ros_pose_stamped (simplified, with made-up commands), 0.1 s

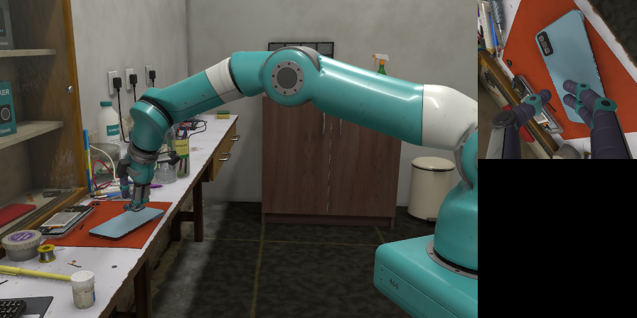R 500 -475 59, 20 -49 -85, -32 79 -53, 13, tips 0 -14 121, 10 13 124, -10 13 125. Camera 592 433 369, -34 -91 -25, -94 35 -1
pose: {position: {x: 0.5000, y: -0.4752, z: 0.0588}, orientation: {x: -0.183, y: 0.944, z: -0.270, w: 0.055}}
gripper: {position: 0.0126}
thumb: {thumb_x: 0.0000, thumb_y: -0.0140, thumb_z: 0.1205}
index: {index_x: 0.0097, index_y: 0.0131, index_z: 0.1245}
middle: {middle_x: -0.0097, middle_y: 0.0129, middle_z: 0.1246}

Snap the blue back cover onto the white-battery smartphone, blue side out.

pose: {position: {x: 0.4932, y: -0.4688, z: 0.0867}, orientation: {x: -0.187, y: 0.939, z: -0.284, w: 0.056}}
gripper: {position: 0.0226}
thumb: {thumb_x: 0.0000, thumb_y: -0.0198, thumb_z: 0.1214}
index: {index_x: 0.0097, index_y: 0.0184, index_z: 0.1235}
middle: {middle_x: -0.0097, middle_y: 0.0187, middle_z: 0.1236}
